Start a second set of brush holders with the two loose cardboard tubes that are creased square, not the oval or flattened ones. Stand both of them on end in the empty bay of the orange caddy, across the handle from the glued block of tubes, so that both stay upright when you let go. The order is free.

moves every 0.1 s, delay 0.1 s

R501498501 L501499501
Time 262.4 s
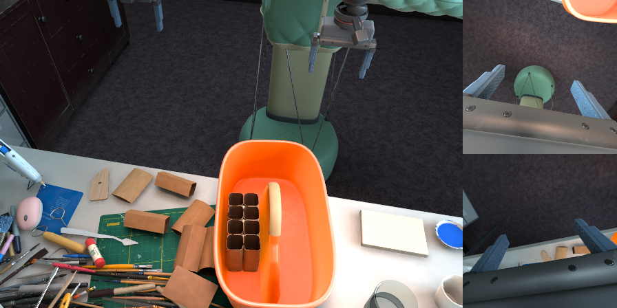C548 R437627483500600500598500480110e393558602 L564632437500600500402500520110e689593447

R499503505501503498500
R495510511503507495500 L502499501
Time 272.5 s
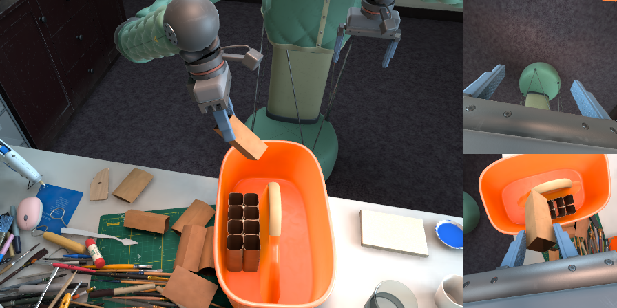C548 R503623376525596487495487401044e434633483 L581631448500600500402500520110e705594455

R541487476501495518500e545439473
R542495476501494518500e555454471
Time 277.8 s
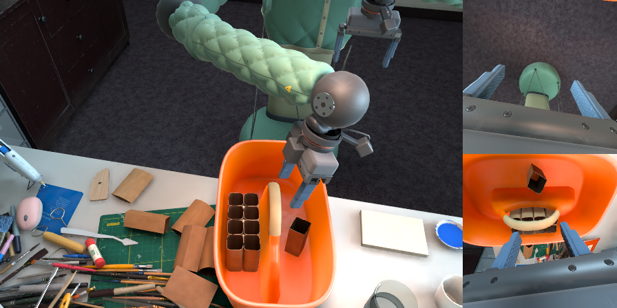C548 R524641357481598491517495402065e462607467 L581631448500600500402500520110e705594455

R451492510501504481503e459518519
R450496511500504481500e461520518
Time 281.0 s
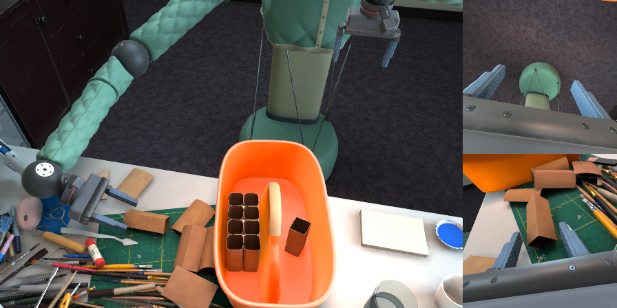C548 R441691371588545483481500402059e420664505 L581631448500600500402500520110e705594455

R506504500500501501497
R504501501
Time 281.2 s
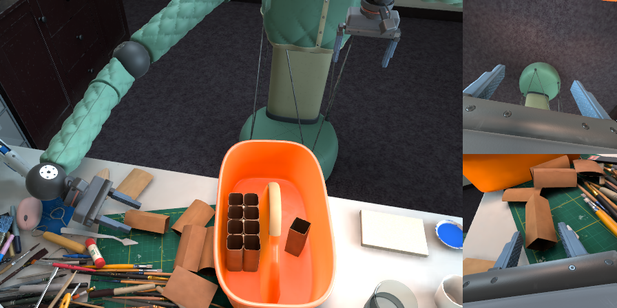C548 R442693371588545484481500402059e420664505 L581631448500600500402500520110e705594455

R502499501500500500497
hold
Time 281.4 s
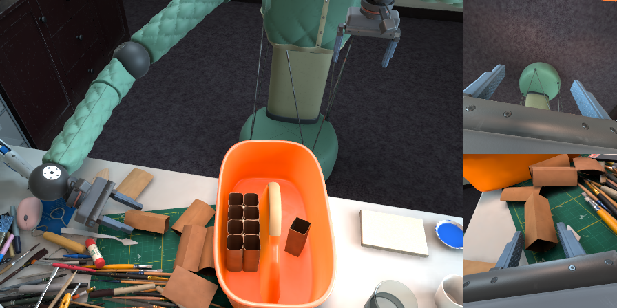C548 R443693371587546483481500402053e420665505 L581631448500600500402500520110e705594455

R501498501500500500497
hold
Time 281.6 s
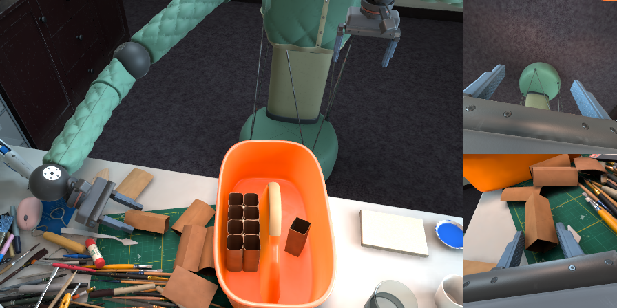C548 R443694371588545483481500402050e420665505 L581631448500600500402500520110e705594455

R500498501499500500497
hold
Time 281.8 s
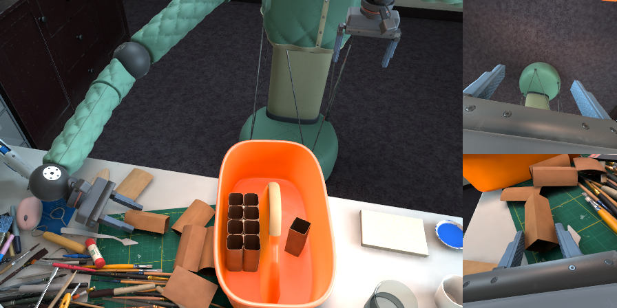C548 R443694371587546483481500402050e420665505 L581631448500600500402500520110e705594455

R501498501500500500497
hold
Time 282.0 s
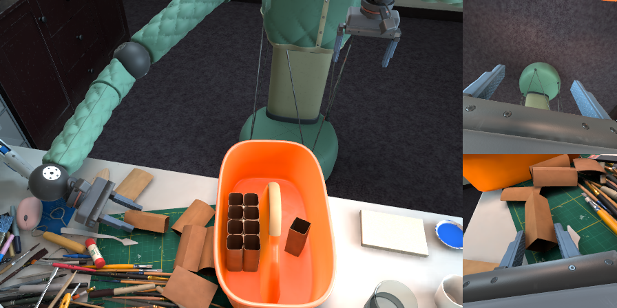C548 R442693371588545483481500402045e420665505 L581631448500600500402500520110e705594455

R501499501500500500497
hold
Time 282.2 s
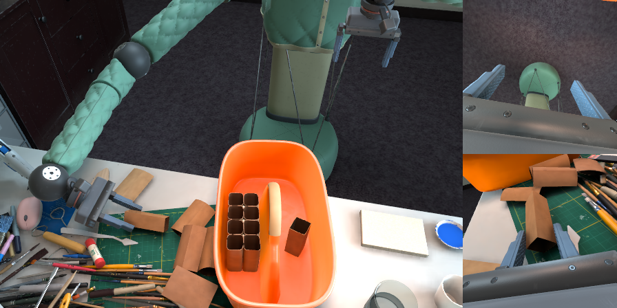C548 R442693371588545483481500402045e420665505 L581631448500600500402500520110e705594455

R501497501
R501490501500500501496e505493492
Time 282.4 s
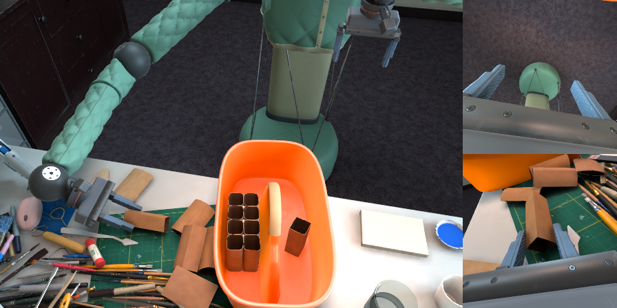C548 R442693371588545483481500402044e421665505 L581631448500600500402500520110e705594455

R501481501500500500509e503490492
R501472502500500500500e502488492
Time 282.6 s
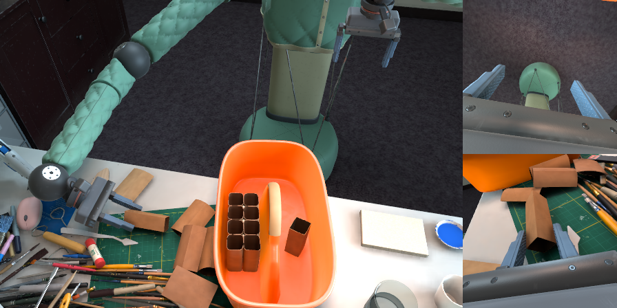C548 R442692371587545483481500402044e420664505 L581631448500600500402500520110e705594455

R502467502
R501465501
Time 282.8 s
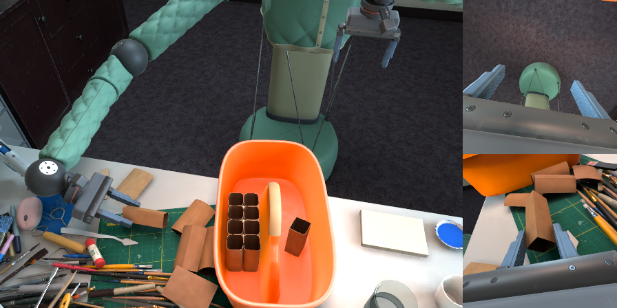C548 R442685371587545483481500402044e418660506 L581631448500600500402500520110e705594455

R501468501
R502472501
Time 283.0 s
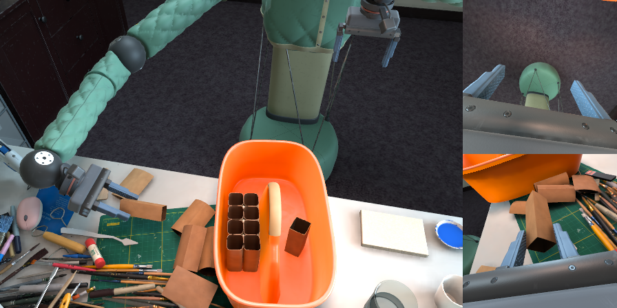C548 R442679371587546483481500402044e417658506 L581631448500600500402500520110e705594455

R501476501
R501484501
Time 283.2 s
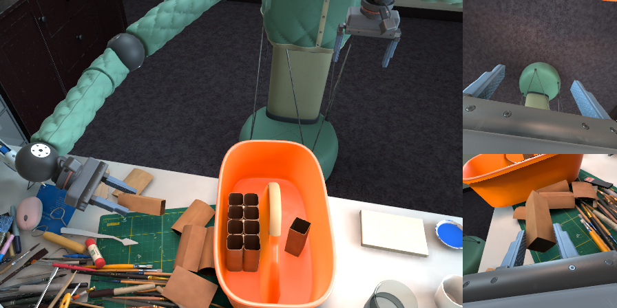C548 R443675371587546483481500402044e417657506 L581631448500600500402500520110e705594455

R501493501
hold
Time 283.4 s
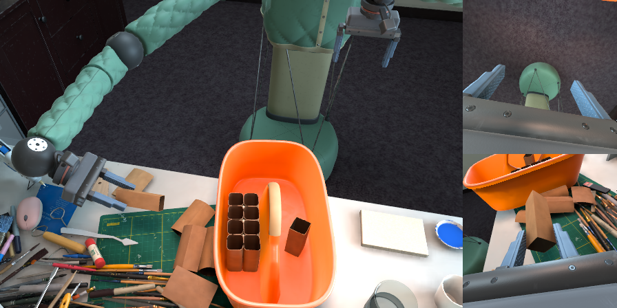C548 R442671371587546483481500402044e416656505 L581631448500600500402500520110e705594455

hold
hold
hold
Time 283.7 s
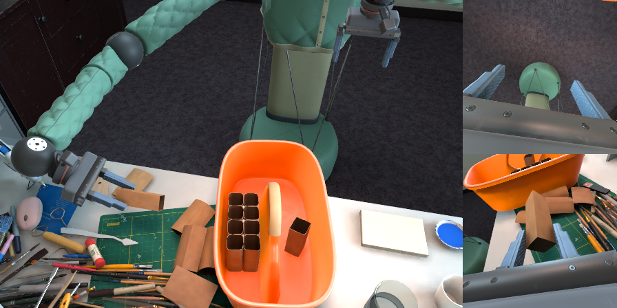C548 R442671371587545483481500402044e416656505 L581631448500600500402500520110e705594455

R502498501
hold
R502498501
